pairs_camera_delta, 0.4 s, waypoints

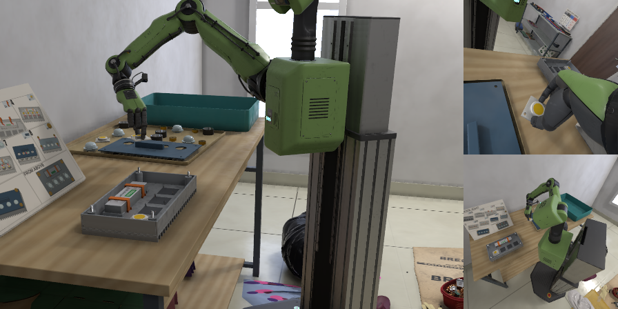R -280 -63 1482, 6 97 25, 47 19 -86, 19, tips 16 24 124, 15 71 125, 6 44 63, -10 42 56. Base. Camera 461, 2 -96 -28

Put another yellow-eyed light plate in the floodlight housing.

position x=+30 y=+3 z=-27 rotation rx=+0.6 ry=-5.7 rz=-0.1 grip=-15 thumb thumb_x=+0 thumb_y=+8 thumb_z=-2 index index_x=+1 index_y=-8 index_z=-2 middle middle_x=+0 middle_y=+0 middle_z=+0 ring ring_x=+0 ring_y=+0 ring_z=+0 | base forward=+0 left=+0 turn_left=+0.0
